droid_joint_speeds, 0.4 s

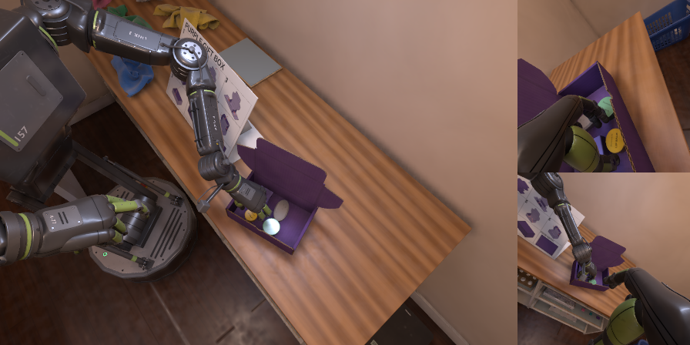R joints 108 64 -82 119 105 -68 5, 408 -173 1160, 1 2 -100, 60 80 2, 96, tips 15 -12 123, 24 105 124, 6 106 125, -10 40 66, -22 39 59. L joints 68 19 -96 75 34 -55 70, 583 53 806, 1 4 -100, -99 12 0, 49, tips 15 -15 125, 24 -78 125, 6 -79 125, -10 -40 66, -22 -40 59. Torso joints 459. Base. Camera 700 -228 1666, -14 43 -89, 95 32 0

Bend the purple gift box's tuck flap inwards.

[0.00, 0.00, 0.00, 0.00, 0.00, 0.00, 0.00, 0.00, 0.000, 0.000, 0.000, 0.000, 0.000, 0.000, 0.000, 0.000, 0.000, 0.000, 0.000, 0.000, 0.000, 0.000, 0.000, 0.35, 0.05, 0.13, 0.20, 0.36, -0.31, -0.17, 0.60, 0.001, -0.014, 0.000, 0.000, 0.009, 0.000, 0.000, 0.008, 0.000, 0.000, 0.000, 0.000, 0.000, 0.000, 0.000, 0.001, 0.000, 0.000, 0.000]
